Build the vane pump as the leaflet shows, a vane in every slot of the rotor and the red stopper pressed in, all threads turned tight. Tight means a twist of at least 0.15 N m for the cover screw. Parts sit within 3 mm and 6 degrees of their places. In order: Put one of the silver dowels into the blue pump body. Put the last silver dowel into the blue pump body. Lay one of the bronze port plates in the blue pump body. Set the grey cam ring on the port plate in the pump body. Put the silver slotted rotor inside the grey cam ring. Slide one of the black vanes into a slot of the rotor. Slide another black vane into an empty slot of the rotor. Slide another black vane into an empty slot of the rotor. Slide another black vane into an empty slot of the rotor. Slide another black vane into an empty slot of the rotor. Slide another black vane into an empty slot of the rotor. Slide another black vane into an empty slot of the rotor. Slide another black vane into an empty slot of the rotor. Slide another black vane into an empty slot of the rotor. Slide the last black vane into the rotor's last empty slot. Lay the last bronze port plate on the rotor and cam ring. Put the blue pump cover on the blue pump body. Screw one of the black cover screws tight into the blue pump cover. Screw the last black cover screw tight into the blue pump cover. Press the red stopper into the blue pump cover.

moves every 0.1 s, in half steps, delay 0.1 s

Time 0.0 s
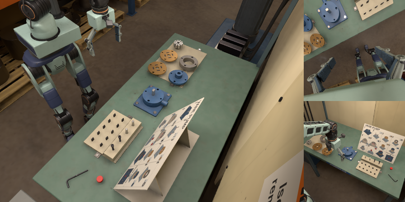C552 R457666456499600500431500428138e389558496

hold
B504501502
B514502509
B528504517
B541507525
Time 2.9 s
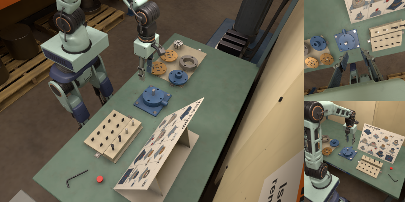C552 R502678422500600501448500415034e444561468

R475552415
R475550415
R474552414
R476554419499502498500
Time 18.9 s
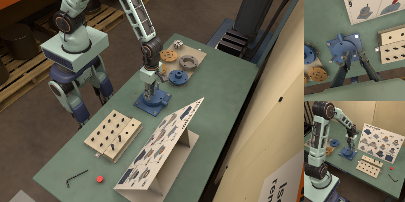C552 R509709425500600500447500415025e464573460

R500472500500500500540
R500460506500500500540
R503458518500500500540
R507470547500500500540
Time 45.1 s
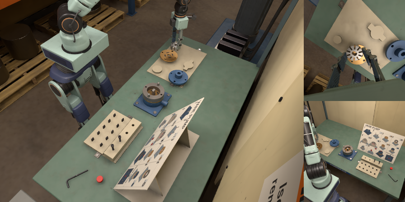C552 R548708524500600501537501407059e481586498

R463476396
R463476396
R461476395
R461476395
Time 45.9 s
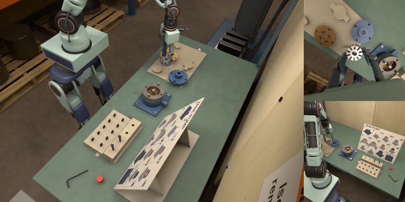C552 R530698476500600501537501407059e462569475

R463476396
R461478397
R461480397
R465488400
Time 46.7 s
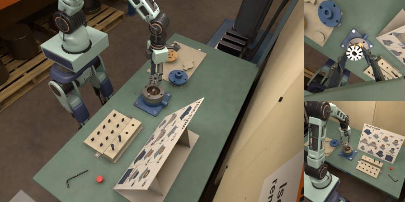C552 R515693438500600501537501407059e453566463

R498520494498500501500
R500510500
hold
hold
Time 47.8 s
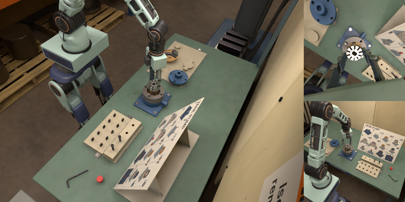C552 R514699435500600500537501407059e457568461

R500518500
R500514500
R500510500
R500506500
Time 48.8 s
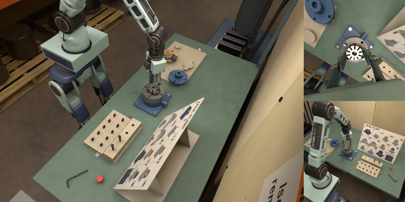C552 R515704435500600500537500407059e460570459

R498520501
R498518501
hold
hold
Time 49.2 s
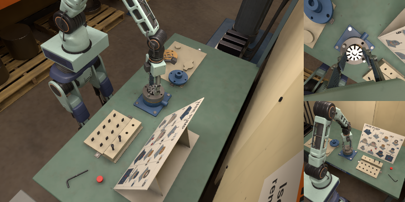C552 R515709435500600500537500407059e462572458

hold
R499500503500500500511
hold
hold
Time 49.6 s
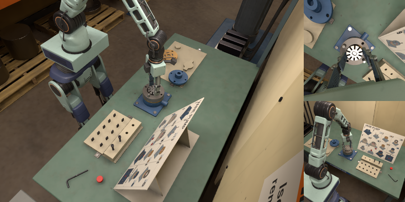C552 R514709436500600500537500407065e462572458

hold
hold
hold
R499486498500500500460
R495474493500498500460
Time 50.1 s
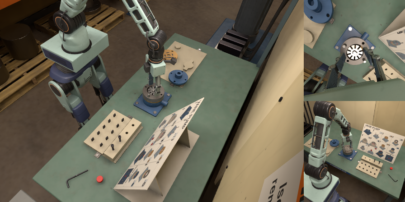C552 R514708436500600500537500407070e461571459

R480462482500490500460
R464462467500482500460
R445472446500474500469
R432490433500468500500
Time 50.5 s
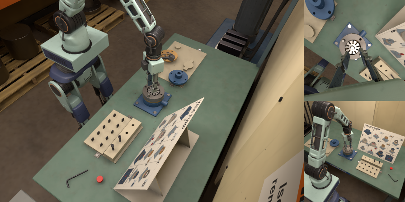C552 R509701430500600500546500411025e453567457

R427506429501464502500
R428516429501464502500
R427524429498464501500
R429528430498466501500
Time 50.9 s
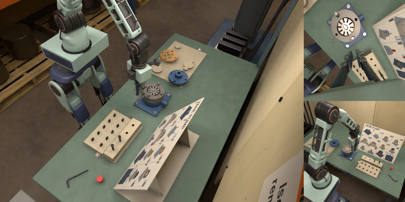C552 R493703415500600501568501427015e446567449

R433534435498468501500
R440542441498470501500
R457548460500478500500
R476546477500488500500
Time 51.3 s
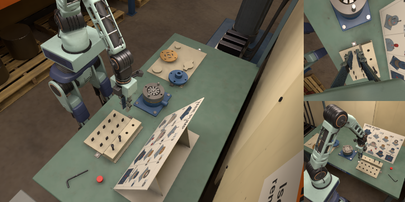C552 R479711402500600501583500444015e442571439

R490536491
R497522497
R500510500498500501500
hold
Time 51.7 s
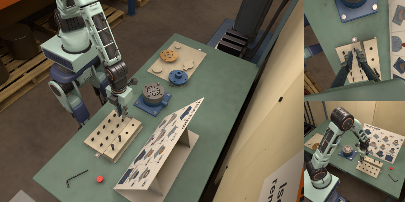C552 R477717400500600501585500447015e444574435

hold
hold
hold
R502510499
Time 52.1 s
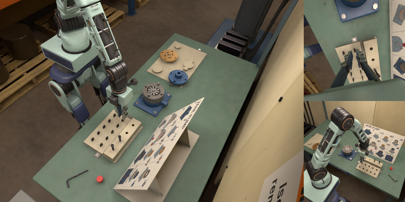C552 R477718400500600501585500447015e444574435

R502520499
R502526499
R500526500e521514492
R500518500e516510496
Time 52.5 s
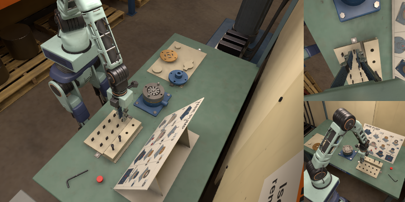C552 R478722400500600501585501447015e446576433

Re504504499
hold
R498498501500500500485
hold
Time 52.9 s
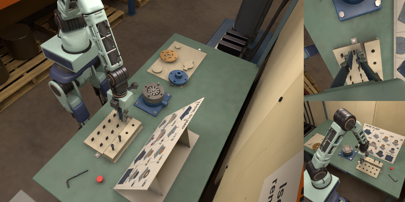C552 R478723400500600501585500447015e448577432

R500500500
hold
hold
hold
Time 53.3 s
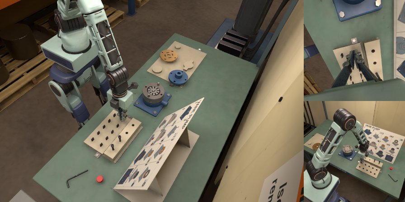C552 R478723400500600501585500447003e448577432

hold
hold
R500488500
R503470503
R514448514500504500500
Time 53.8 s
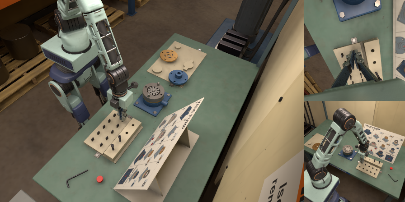C552 R478720400500600501585500447003e446575434

R529434527501506502500
R546432543501510502500
R559440555500512500500
R569448564500514500500
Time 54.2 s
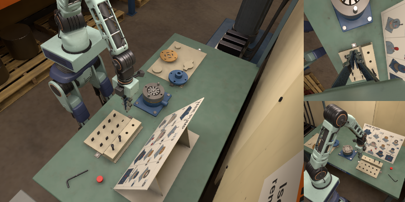C552 R487706409500600500581500441003e445568446

R569454566502516499500
R571458565502516499500
R571460565502516499500
R574464566502516499500
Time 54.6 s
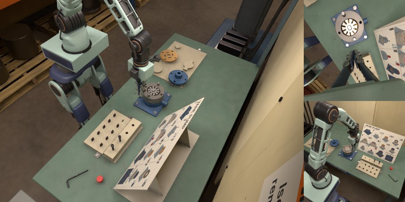C552 R500698421500600500574500433003e447566454

R574470566502514499500
R566486561500514500500
R558504553500512500500
R539524537502508499500
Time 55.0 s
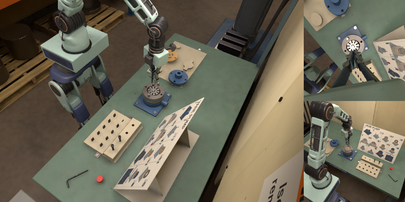C552 R517693436499600500566501425003e454567460

R520538518
R509536507501502497500
R503524501
R499510498
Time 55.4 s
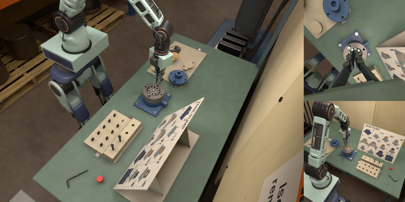C552 R520700439499600501564501423003e459570459

hold
hold
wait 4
R497506503
R494512507
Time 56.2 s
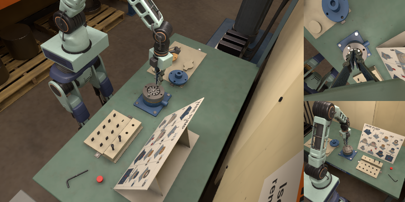C552 R519701438500600501564501423003e459570459

R496518506
R499518503
R500516500
R500512500
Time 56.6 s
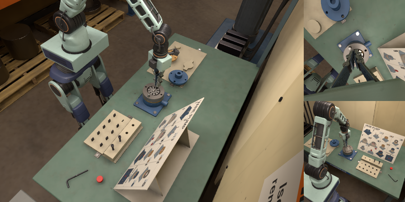C552 R519705439500600501564501423003e461571458

R500506500
hold
hold
R500508500
R500514500
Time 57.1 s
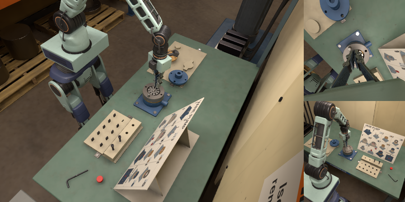C552 R519706439500600501564501423003e461572458

R500516500
R498512501
R500506500
R500502500
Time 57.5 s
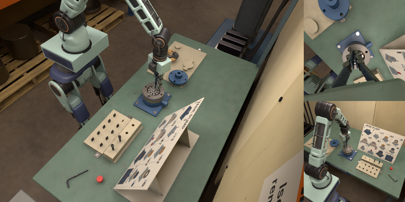C552 R519709439500600501564501423003e463573457

hold
hold
R500500500500500500510
R500500500500500500507
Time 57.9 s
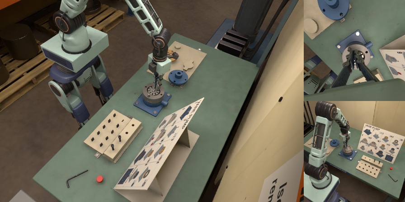C552 R519709439500600501564501423003e463573457

hold
hold
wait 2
R500486500
R497470499500500500503
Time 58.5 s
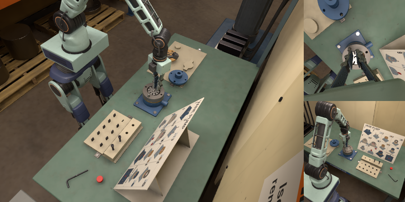C552 R519709439500600501564501423013e463573457

R492460495500498500500
R481458488500496500500
R455468472500492500500
R430484456501488502500
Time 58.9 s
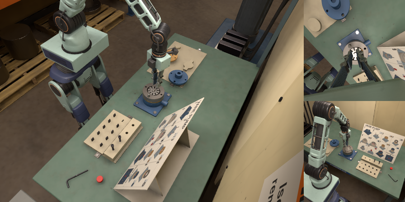C552 R516700437500600500566500425016e455568459

R415500444501486502500
R412512443500484500500
R408518443498484501500
R410520442498484501500
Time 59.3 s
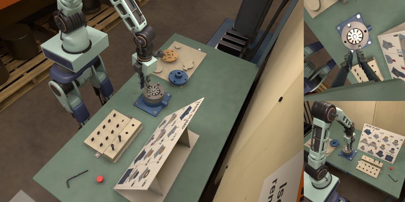C552 R497701426500600501574501433016e445565455

R410522442501484502500
R412526443501486502500
R416532446498486501500
R424538452498486501500
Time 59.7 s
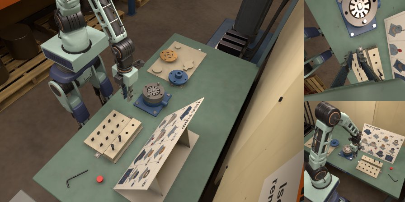C552 R480705415500600501580501440016e440565450

R444544465499490503500
R466546478499494503500
R486536490
R495524498
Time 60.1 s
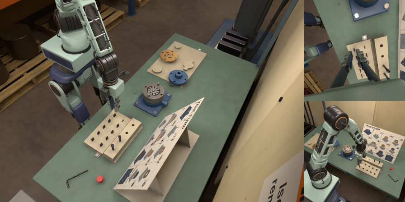C552 R468714407500600501585501447016e439569441

hold
hold
hold
hold
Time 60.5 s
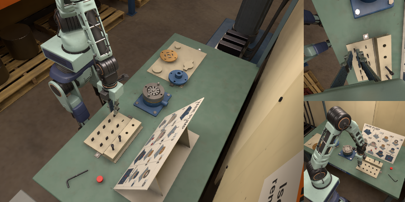C552 R467718407499600501585501447016e440570439

hold
R502510499
R502520499
R499526498
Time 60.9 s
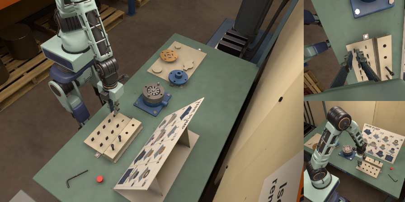C552 R467720407499600501585501447016e441572437

R499526498
R500516500
hold
hold
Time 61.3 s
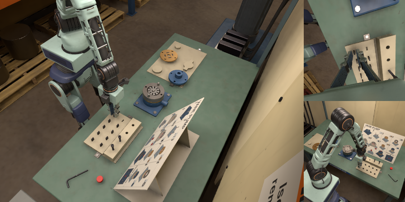C552 R467723407499600501585501447016e443574435

R500500500500500500484
hold
hold
hold
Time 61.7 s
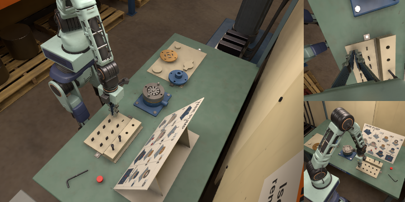C552 R467723407499600501585501447004e443574435

hold
hold
hold
hold
R500488500
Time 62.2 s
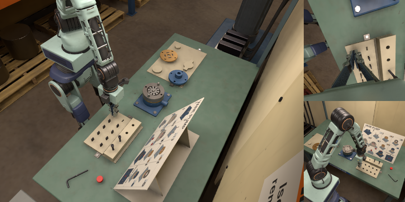C552 R467723407499600501585501447003e443574435

R503472503500502500500
R519456512500504500500
R538448522500508500500
R559444533500512500500
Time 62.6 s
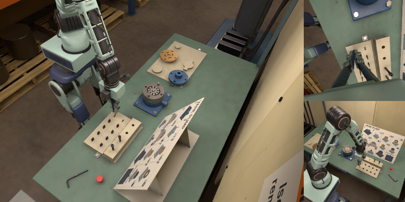C552 R470716408499600501584501445003e441570439

R576444544502516499500e517480556
R584450548502518499500
R588454548500518500500
R587458551500518500500
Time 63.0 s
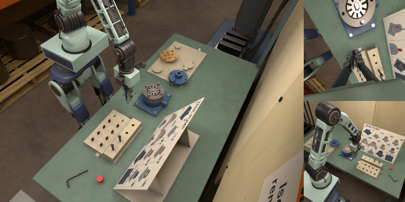C552 R486705417499600500576501435003e444566451

R585462549502516499500
R579470545502516499500
R570482540502514499500
R551500528501510497500
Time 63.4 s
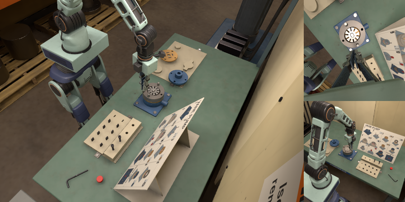C552 R504697427499600500568501426003e449566458

R532514518501506497500
R515520507
R505520502500502500500
R500512500
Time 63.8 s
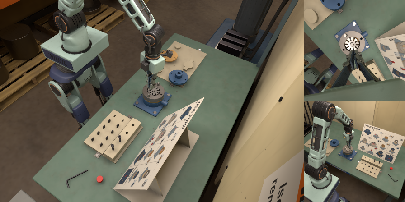C552 R510700431499600501564501423003e455568457

hold
hold
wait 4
R497506503
R496514506500498500500
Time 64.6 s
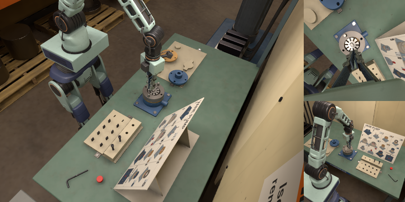C552 R510701431499600501564501423003e455568457

R497518503
R498518501
R500516500
R500512500
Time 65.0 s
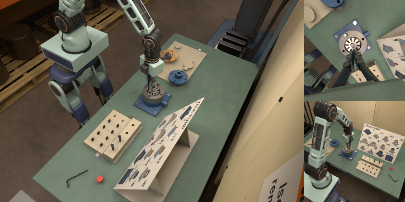C552 R510705431499600501565501424003e457570456

R500506500
hold
hold
R500506500
R500514500
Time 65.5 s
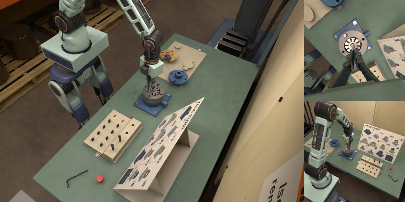C552 R510706431499600501565501424003e457570456

R500516500
R500512500
R500506500
hold
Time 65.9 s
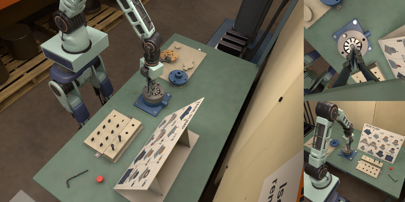C552 R510709431499600501565501424003e459571455

R500500500
hold
R500500500500500500510
R500500500500500500507
hold
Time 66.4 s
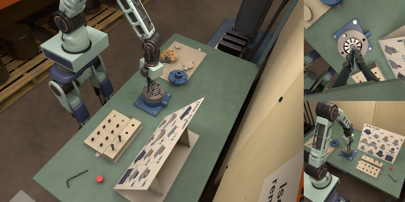C552 R510709431499600501565501424010e459571455

hold
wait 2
R500486500
R500472500500500500503
R497456497
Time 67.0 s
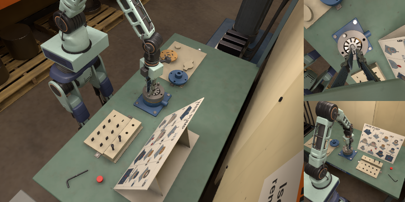C552 R510707431499600501565501424013e457570456

R490448491500498500500
R475456473500494500500
R457476454500490500500
R442496436500486500500
